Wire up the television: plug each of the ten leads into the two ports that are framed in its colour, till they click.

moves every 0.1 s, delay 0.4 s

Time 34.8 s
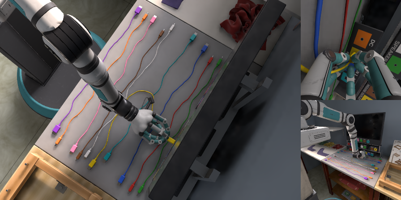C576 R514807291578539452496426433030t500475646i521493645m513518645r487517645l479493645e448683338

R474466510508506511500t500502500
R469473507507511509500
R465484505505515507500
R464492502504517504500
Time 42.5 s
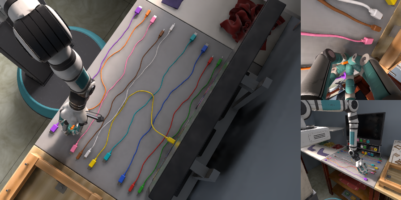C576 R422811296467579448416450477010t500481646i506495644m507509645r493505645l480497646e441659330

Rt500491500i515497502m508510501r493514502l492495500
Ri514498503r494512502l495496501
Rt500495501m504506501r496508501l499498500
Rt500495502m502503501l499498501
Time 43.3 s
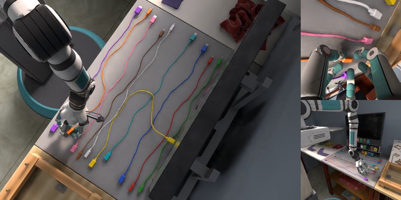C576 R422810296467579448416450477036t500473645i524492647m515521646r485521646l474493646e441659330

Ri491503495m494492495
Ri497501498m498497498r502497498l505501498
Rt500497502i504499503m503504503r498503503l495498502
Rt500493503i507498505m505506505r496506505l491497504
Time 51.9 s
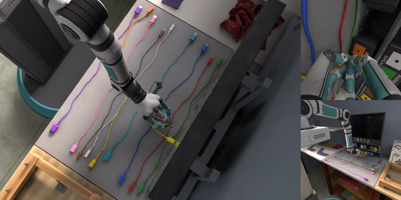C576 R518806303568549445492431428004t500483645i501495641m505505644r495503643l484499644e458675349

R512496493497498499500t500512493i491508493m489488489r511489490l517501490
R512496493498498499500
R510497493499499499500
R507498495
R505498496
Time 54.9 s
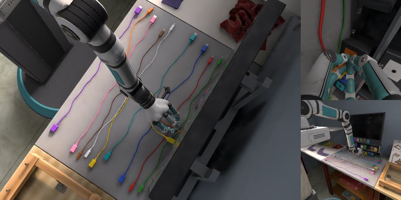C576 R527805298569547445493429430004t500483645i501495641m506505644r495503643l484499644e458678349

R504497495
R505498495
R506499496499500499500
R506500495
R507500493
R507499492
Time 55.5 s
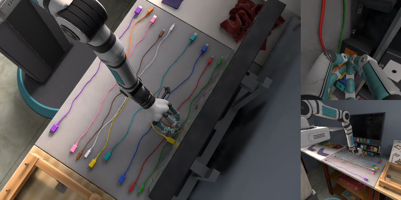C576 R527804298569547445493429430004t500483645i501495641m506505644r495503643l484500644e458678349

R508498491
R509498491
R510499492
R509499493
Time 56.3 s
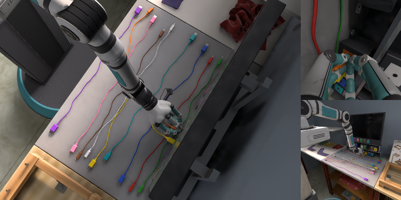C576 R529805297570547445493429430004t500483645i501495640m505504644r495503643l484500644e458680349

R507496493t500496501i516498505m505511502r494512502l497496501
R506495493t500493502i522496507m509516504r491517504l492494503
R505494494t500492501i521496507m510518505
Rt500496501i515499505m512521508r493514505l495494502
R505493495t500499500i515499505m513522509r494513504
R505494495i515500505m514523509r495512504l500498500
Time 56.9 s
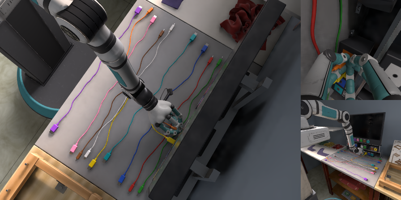C576 R530805296570547445493429430009t500480646i505493641m505504640r493507643l482498645e458679349

R504495496499499498500i516501506m515523510r496511504
R501496498498498496500i515501505m516524510
R498498500496496495500i515502505m516524510r499506502l501500500
R495500502495496494500i513502504m516522509r501501500
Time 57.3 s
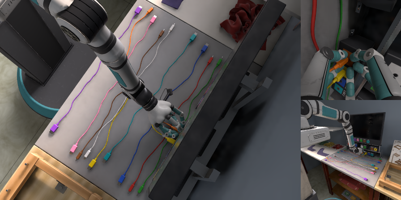C576 R529805296569547445493429430025t500475647i516490644m508511640r485517645l476492647e458679349

R492501504495496493500m515520507r502495499
R490502505495495493500t500502500i498501500m506507503r502494498l502501500
R490503505496495495500t500506500i488501498m496492499r504492499l501500500
R490503505498497496500t500509500i484502497m488482496r505492499
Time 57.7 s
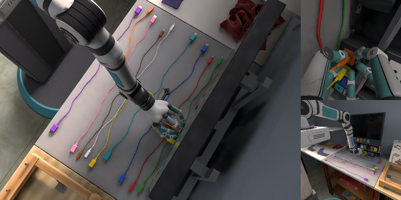C576 R527805297574542447493426433038t500475647i528492648m514521646r483526649l476492647e456682348

Rt500505500i484503498m488482497r507491500
R497500501499499499500t500506500i492501499m494491498r504495500
Rt500503499i494501499m495493498r504495499
R499499500500500500500i496501498m497496498r502496498l504502499
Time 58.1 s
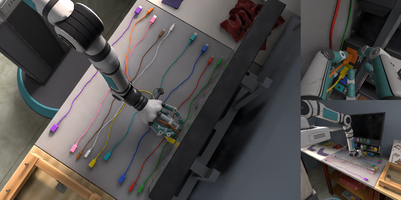C576 R524806299580532449490423437036t500479647i526493648m519526650r486519647l477493647e454688346

Rt500506497i491503495m494491495r506492495l511504496
Rt500511494i486505491m491488491r509488491l516505492
Rt500512493i485505490m491487490r510487490l517505490
Rt500507496i492503495m495493495r506494495l508502495
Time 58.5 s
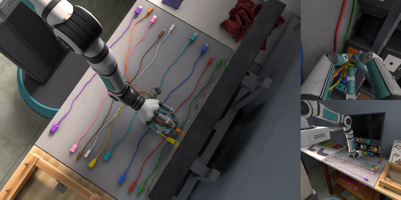C576 R523807300581530450490423437015t500485647i515495647m509513647r491512647l478493647e453688346

R498499501i493503496
Rl507501496
Rt500507496r506494495
Rr506495496
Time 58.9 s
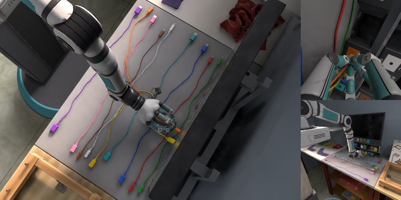C576 R523806300581530450490423437004t500488645i508497643m505508643r494506643l486496644e453688346

Rt500508496i491504495m495492495r507493495l509502495
Rt500509495i490504493m494491493r508492493l511502494
R499499499t500510494i488505492m493489492r509490492l512503493
R501499498
R503499497t500509495i491504494m494491494r508492493l510502494
R505499496i490504494
R507498495t500510494i488505493m493489492r509490492l512503493
R508498494
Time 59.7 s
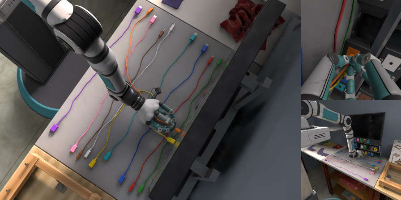C576 R523806300581530450490423437004t500488645i508497643m505508643r493506644l486497644e453688346

R509498493
R510498493
R512498492
R514497490
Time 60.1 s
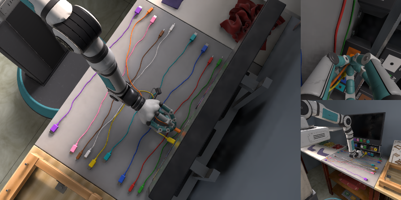C576 R523807300581531450490423437003t500488645i508496643m505507643r493506643l486497644e453689346

R515496489
R517496487
R501501499500500500500
hold
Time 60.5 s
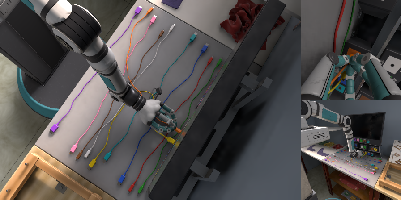C576 R524807300581531450490423437003t500488646i508496643m505506643r493505643l486497644e453689346

hold
Ri488505492
hold
hold
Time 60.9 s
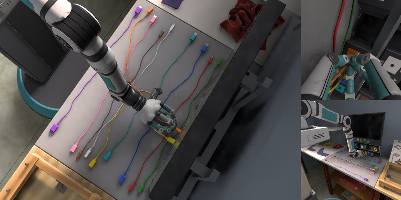C576 R524807300581532450491423437003t500488646i508496644m504507643r493505643l486497644e453689346

R501499498i489505493m494491493r509492493l512503493
R500499499501500501500t500503497i497502497m499497497r504498497l505501497
R498498501502500502500t500493500i509498502m506508502r496509502l496498501
R495497503502500503500t500488501i515496503m509513503r492514503l490496502
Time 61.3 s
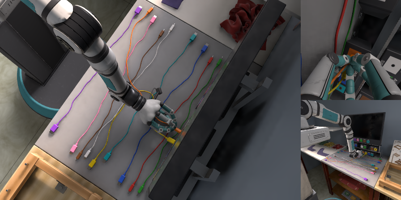C576 R524807300581531450491423437003t500488645i508496643m505507643r493505643l486496644e453689346

R491495505502500504500t500488502i514496503m508511503r492513504l489495503
R490493506503500505500t500493501r495508502l493497502
R487490507505500508500i504499501
R484485508506500510500
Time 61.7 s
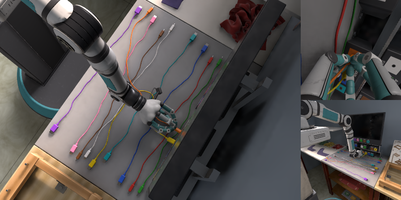C576 R523807300580535451493424435017t500482645i515495645m509513645r490512645l483495645e454686346

R481474509507501511500
R479467509508503512500
R475471504508509511500
R471481498507514509500
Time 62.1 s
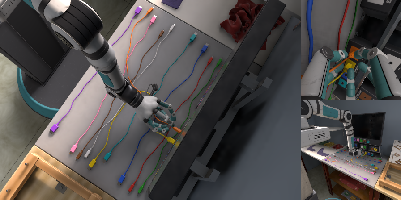C576 R517803304575547453501428430034t500475647i523492647m514520647r485520647l476492646e455674344

R471490494505517506500
R472494491503518504500t500499500i502500500m501502500r499502500l499500500
R473496491503519503500
R473496490502519502500l499500500
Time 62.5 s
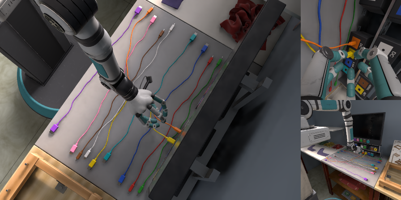C576 R506793305561563452503437422034t500475646i524492647m514520647r485520647l476492647e455653345

R472497490502519501500
R472497489502520501500
R472497489502520502500
R473498490503519502500
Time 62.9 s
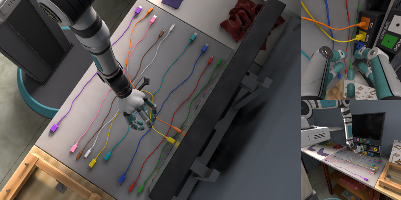C576 R494791301543568440484441421037t500474646i525492647m515522647r485521647l475492647e455648347

R473499490503519501500
R472499489502519500500
R472499490502519501500
R472500490503519501500
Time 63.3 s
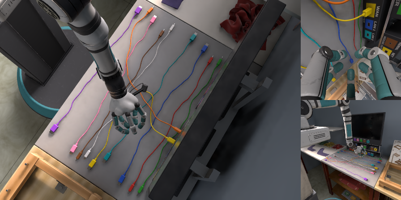C576 R482790296523571433463443426037t500474646i525492647m515522647r484522647l475492647e455645347

R472500490503519500500
R472501490503519500500
R472501490503518500500
R471502490503518500500
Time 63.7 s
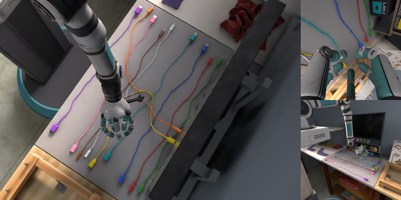C576 R470791291503574432444445438037t500474646i525492647m515522647r484522647l475492647e453644345

R471503490503519499500
R472504490502519499500
R474507491502517499500
R477511492502515499500
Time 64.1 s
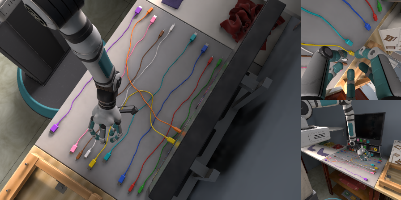C576 R457791287486577437429448453037t500474646i525492647m515522647r484522647l475492647e449644341

R483515495502511500500
R489516497501507500500
R494510498
R497503500
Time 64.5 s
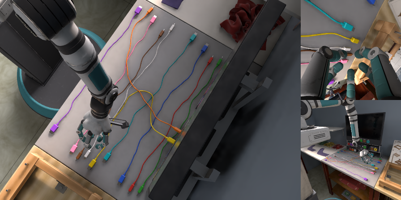C576 R446795283472579446418451471037t500474646i525492647m515522647r484522647l475492647e445647336

hold
hold
R498506494
R496514489
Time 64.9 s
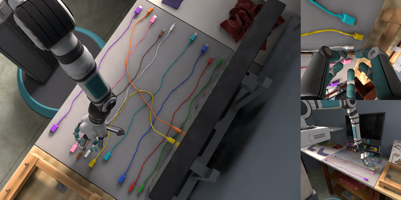C576 R443800282468580449416451476037t500474646i525492647m515522647r484522647l475492647e445652334

R494516488
R495513488499500500500
R495510489
R495508491
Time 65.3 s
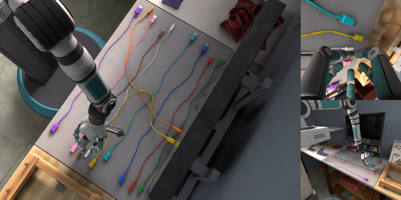C576 R442803280468580449416451476037t500474646i525492647m515522647r484522647l475492647e444655333

R495506492
R495505493t500502500i498500500m499498500r501499500l502500500
R496504496t500505500i495501500m497495500r503496500l505501500
R499503498
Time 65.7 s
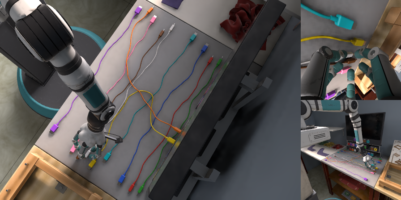C576 R440808275468579448416451477037t500474646i525492647m515522647r484522647l475492647e442661330

R500502500t500505500i495502500m497495500r503496500l505502500
R499502501t500499500i495502500m497495500r503496500l500501500
Rt500499500i495502500m497495500r503496500l500499500
Ri494502500m496495500r503495500
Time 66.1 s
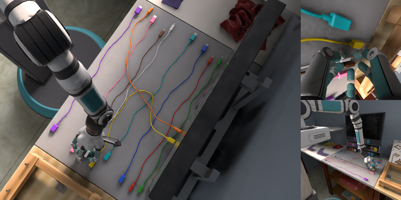C576 R439810272468579448416451477030t500478647i522493647m513518647r486519647l478493647e440663329

R499500501i494502500m496495500r503495500
Ri494502500m496495500r503495500
Ri495502499m497496499r504495499
Rt500503499i495502497m497496497r503496497l505501498
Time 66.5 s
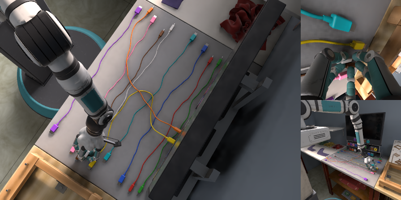C576 R439811273468579448416451477021t500479646i516495647m510513647r490515647l479494647e440664329

Rt500507497i490503493m494491493r506492494l511503495
Rt500511495i486505490m491487490r509489491l516504492
Rt500508497i490505494m493490493r507492494l513502494
Rt500503499i497504498m497496497r504498498l507499497
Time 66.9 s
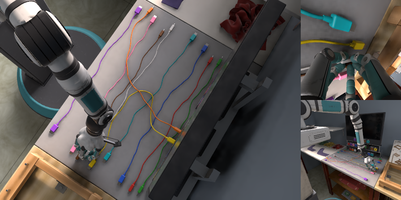C576 R439811273468579448416451477013t500479646i511496647m506509647r493509646l480494646e440664329

Rt500504498i495505497m496495496r505497497l508499497
Rt500505497i494505496m495493495r506496496l510499496
R500498501t500507497i492506495m494491494r507494495l512500495
R501490502t500511494i486508490m490486489r511489490l518502490
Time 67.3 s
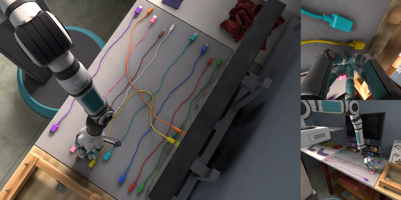C576 R439811273468579448416451477007t500482645i506495644m504506645r493506644l482498645e440664329

R503481505499499501500t500512494i485508489m489485488r512488489l519502489
R507473508499497501500t500512493r512488489l519502489
R512468512499494501500i485509489
R520466515497490501500
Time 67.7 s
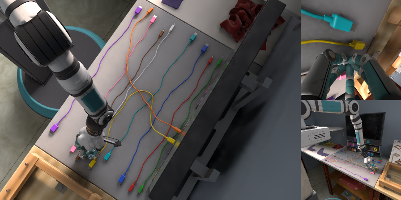C576 R440810273468579448416451477006t500483645i505495644m504506645r493505644l483499645e441662329

R526469518496486501500
R529476519496484502500
R529482518495483502500t500513493i484509488m488485487r512487488l521501488
R528486518495482501500
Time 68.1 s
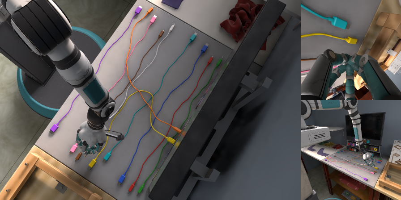C576 R445797278472577443419449470005t500484645i505494644m504505644r494505644l483499645e444650334

R527488517495482500500
R527489517495482500500
R527489517495482500500t500512493i485509489m489486488r512488489l519501489
R527490518495482500500
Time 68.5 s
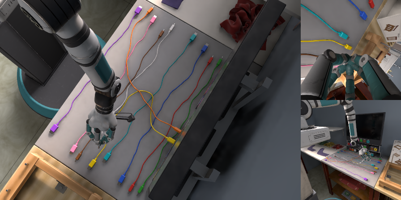C576 R459788285487572432430444455005t500484645i505494644m504505645r494505644l483499645e450643342

R526491518495482499500
R526491517495482498500
R526491517495482498500
R526492517495482498500t500513492i484509487m488484486r512487488l521501488
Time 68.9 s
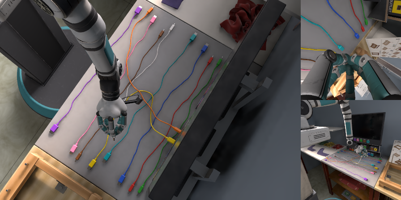C576 R471783293506567426445440442005t500484645i505494644m504505645r494505644l483499645e454641349

R526493517495482498500
R526493516496482498500t500515491i482510485m487482484r514485486l523502486
R527494516496482497500
R527495516496482496500t500517490i479511482m485480481r516483483l526503483
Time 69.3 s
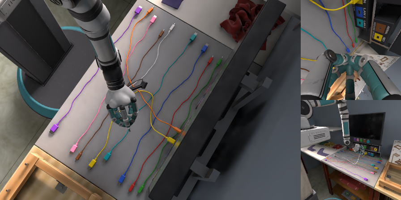C576 R484780301527561426460437434005t500484645i505494644m504505645r494505644l483499645e457640353

R528497514496482496500t500518489i478511481m484480480r516482482l527503482
R533500510496483497500
R537504505497484497500
R536507498498487497500
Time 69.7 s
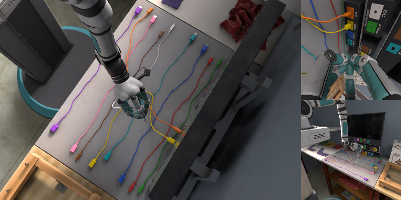C576 R497777308549555432476433429004t500484645i504494644m504504644r494504644l484499645e459641355

R531510492499492498500
R524509490500496499500
R516506491
R507503495
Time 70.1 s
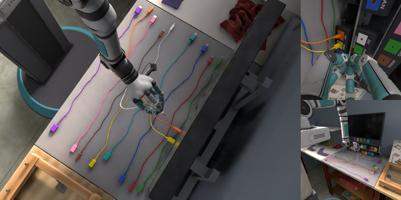C576 R513779311566549443490431429004t500484645i504494644m504504644r494504644l484500645e460647354

R501500498
hold
hold
hold
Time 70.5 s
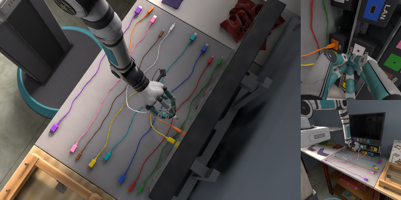C576 R521782308568549445492431428003t500484645i503493643m504504644r494504644l484500645e460652353

Rm483481480
R500498499
R505497497501500502500
R510496494501499504500
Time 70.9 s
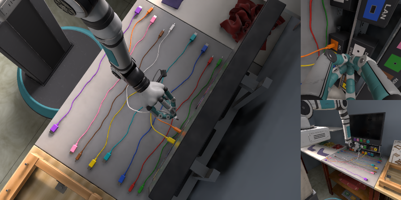C576 R521782308568549445492431428003t500484645i501494642m506503644r495504643l485501644e460652353

R512495493501499504500
R511495493501500503500
R508497495
R505499496
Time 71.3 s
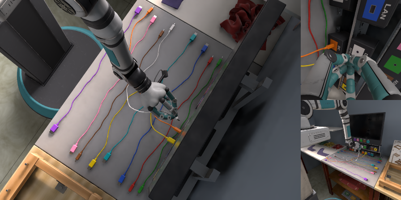C576 R524782307567551446494431428003t500484645i501494642m506503644r496504643l485501644e460651353

R503500497
R503499497
R502498498
R501499498i482511484
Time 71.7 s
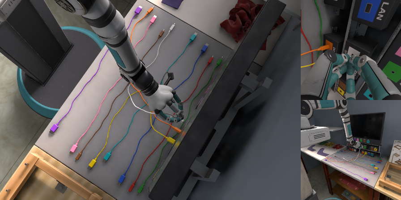C576 R528781304565553446496432427003t500484645i501494642m506503644r496504643l485501644e460650354

Rt500496502i508502505m499504502r497505504l494498504
Rt500500502i505503505m497501502r499502504l497499504
Rt500502501i502504506m495498503r500500502l499500503
Rt500505500i500503504m493495501r503495502l503501501
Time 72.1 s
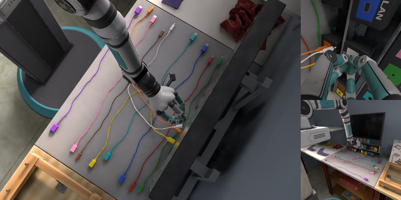C576 R529781303565553446496431427003t500485645i501495642m507503645r497504643l489496643e460651354

Rt500506499i499503502r504495501l505502500
Rt500507499m494494497l506502499
R497499500t500503499i504501500m497497497r501499499l501501499
R491497503502499502500t500499499i512498498m502505495r496506496l497500499
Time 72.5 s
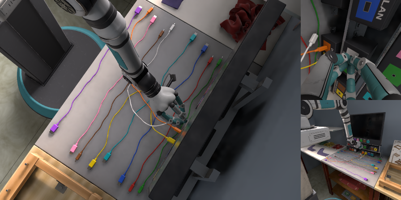C576 R529781303565553446496432427009t500484647i504497648m508509652r494508649l487495647e460651354

R484495505503497504500t500495498i518496500m504507494r494508496l493499499
R477494503504494505500t500493498i517496499m505509495r493511497l491498499
R473494502505492506500t500493500i512496500m506508499r493509500l491497500
R469494500505490507500t500495500i506498499r496506500l494498500
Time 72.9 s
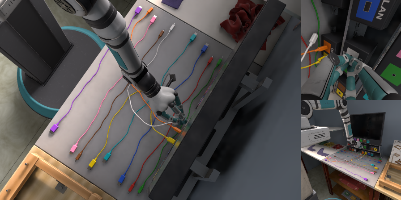C576 R528781304565555447498432426009t500485648i505497648m508510651r494508650l488495647e460649353

R468495500505488507500
R467495499504487506500m501501500
R468495498503486506500
R469495497503486506500
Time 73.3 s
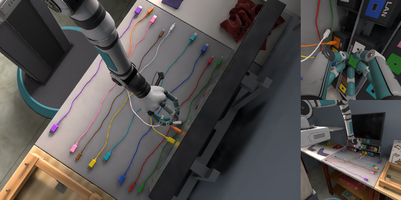C576 R517779305565564458512437423030t500477647i521493647m513518647r487518647l479493647e454641348

R470495497503487506500
R470495497502487506500
R470495498502486506500
R472495498502487506500
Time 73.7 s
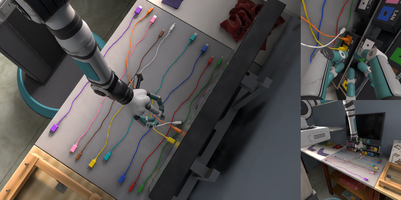C576 R504777305565572475533443425032t500476646i523493647m514519647r486519646l477493647e443634340

R475496498501488506500
R480497498500490504500
R484498499500493503500
R491499500501496502500
